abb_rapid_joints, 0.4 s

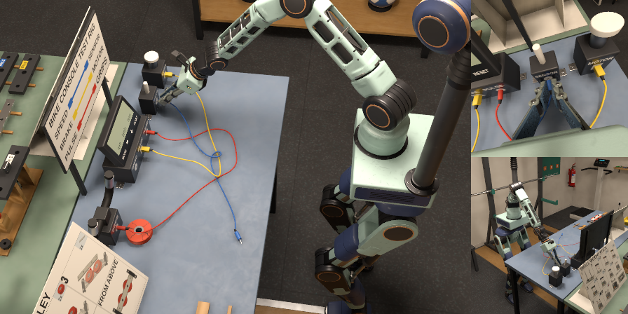R joints 33 50 20 96 -44 -4 19, 712 -165 59, 66 1 -75, 2 -100 0, 10. Torso joints 394. Base. Camera 207 1069 1523, 13 -57 -81, -99 -17 -4
MoveAbsJ [33.1,50.3,19.5,95.8,-44.2,-3.6,18.5], vmax, fine, tool0;
g_MoveTo 10.4;
Set_torso [394.2];
Set_base [0.0,0.0,0.0];

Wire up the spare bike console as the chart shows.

MoveAbsJ [33.3,51.3,20.7,93.7,-44.6,-2.1,18.4], vmax, fine, tool0;
g_MoveTo 0.4;
Set_base [-0.1,0.0,0.0];
